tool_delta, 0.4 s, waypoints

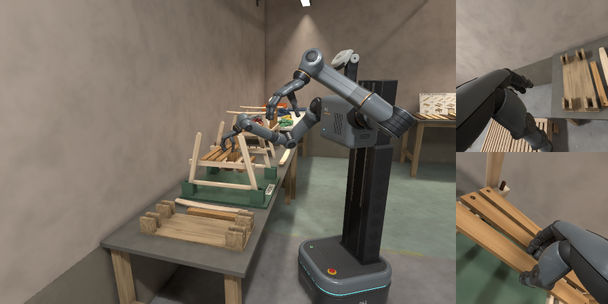R -18 460 1670, -1 100 0, -95 -1 31, 34, tips 16 18 124, 26 69 124, 6 68 124, -15 69 121. L 207 154 1033, 0 100 0, 98 0 20, 96, tips 17 13 122, 29 -106 123, 6 -107 125, -18 -107 121. Base. Camera 703, -1 27 96, 100 4 0

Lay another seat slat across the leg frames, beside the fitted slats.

R500501501500500500516t500496500i501513500m500515501r499510500 L500500500 B500500500
